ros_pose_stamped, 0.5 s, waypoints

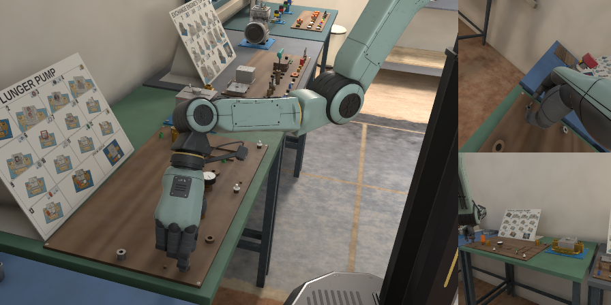R 552 382 845, 0 0 -100, 16 99 0, 22, tips 20 27 149, 20 85 150, 8 53 90, -13 49 80. Base. Camera 496 1088 1458, -2 -88 -48, -100 -1 6
pose: {position: {x: 0.5518, y: 0.3822, z: 0.8453}, orientation: {x: -0.082, y: -0.997, z: 0.001, w: 0.000}}
gripper: {position: 0.0222}
thumb: {thumb_x: 0.0196, thumb_y: 0.0275, thumb_z: 0.1488}
index: {index_x: 0.0201, index_y: 0.0850, index_z: 0.1502}
middle: {middle_x: 0.0083, middle_y: 0.0526, middle_z: 0.0896}
ring: {ring_x: -0.0133, ring_y: 0.0486, ring_z: 0.0797}
base: {forward: 0.0000, left: 0.0000, turn_left: 0.000}

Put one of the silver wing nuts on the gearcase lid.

pose: {position: {x: 0.5519, y: 0.3819, z: 0.8317}, orientation: {x: -0.082, y: -0.997, z: 0.000, w: 0.001}}
gripper: {position: 0.0220}
thumb: {thumb_x: 0.0193, thumb_y: 0.0268, thumb_z: 0.1487}
index: {index_x: 0.0196, index_y: 0.0847, index_z: 0.1493}
middle: {middle_x: 0.0082, middle_y: 0.0519, middle_z: 0.0890}
ring: {ring_x: -0.0133, ring_y: 0.0486, ring_z: 0.0798}
base: {forward: 0.0002, left: 0.0000, turn_left: 0.000}
